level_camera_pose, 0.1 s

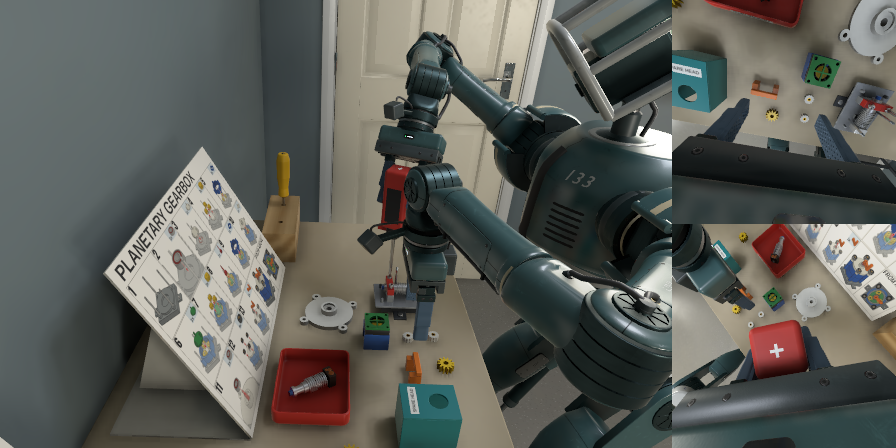R 117 363 780, -23 86 -46, -89 0 45, 42. L 140 473 612, 0 100 -1, 2 1 100, 88. Base. Camera 576, 2 47 88, 100 -3 0
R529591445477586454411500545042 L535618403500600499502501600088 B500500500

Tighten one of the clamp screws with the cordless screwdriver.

R529592445478586455411501545032
